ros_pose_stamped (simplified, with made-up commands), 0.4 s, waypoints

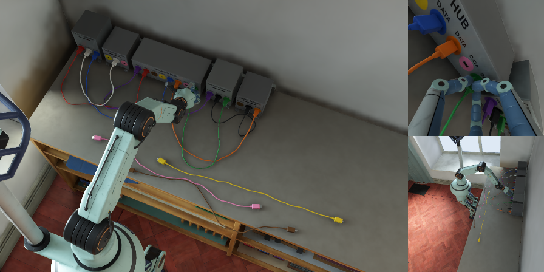R 722 -52 876, 83 -2 -56, 26 -87 41, 5, tips 0 -15 145, 0 0 136, -13 9 145. Base. Camera -206 -454 2512, 41 15 -90, 36 -93 0
pose: {position: {x: 0.7216, y: -0.0524, z: 0.8765}, orientation: {x: 0.856, y: 0.218, z: 0.452, w: 0.126}}
gripper: {position: 0.0046}
thumb: {thumb_x: 0.0000, thumb_y: -0.0148, thumb_z: 0.1446}
index: {index_x: 0.0002, index_y: 0.0000, index_z: 0.1365}
middle: {middle_x: -0.0134, middle_y: 0.0085, middle_z: 0.1446}
base: {forward: 0.0000, left: 0.0000, turn_left: 0.000}

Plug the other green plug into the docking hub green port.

pose: {position: {x: 0.7216, y: -0.0527, z: 0.8755}, orientation: {x: 0.853, y: 0.218, z: 0.456, w: 0.127}}
gripper: {position: 0.0000}
thumb: {thumb_x: 0.0000, thumb_y: -0.0138, thumb_z: 0.1446}
index: {index_x: -0.0008, index_y: 0.0000, index_z: 0.1365}
middle: {middle_x: -0.0124, middle_y: 0.0085, middle_z: 0.1446}
base: {forward: 0.0003, left: 0.0001, turn_left: 0.000}
